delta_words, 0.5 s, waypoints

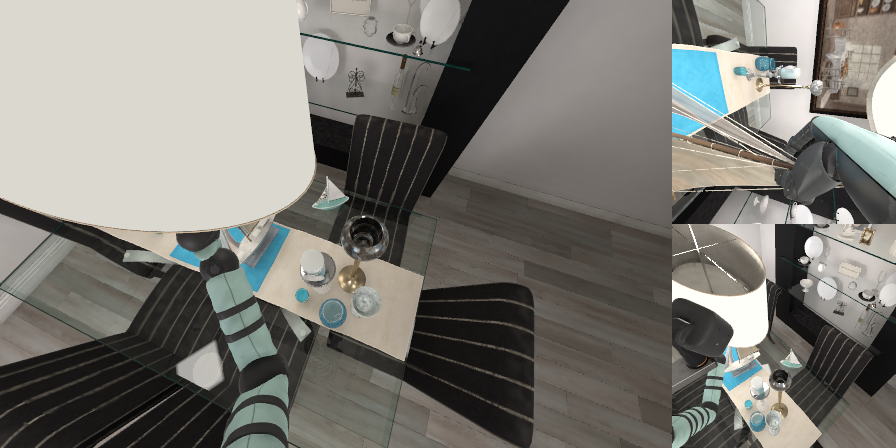R -352 559 358, 20 60 77, -97 0 24, 0, tips 16 44 121, 21 55 125, 5 55 123, -11 52 122, -29 54 109. Base. Camera 1803, 0 90 43, 100 0 0

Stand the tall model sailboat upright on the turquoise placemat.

R left 138 away 25 ccw 10t501523488i498480490m500490494r500497499l500500500 B500500500
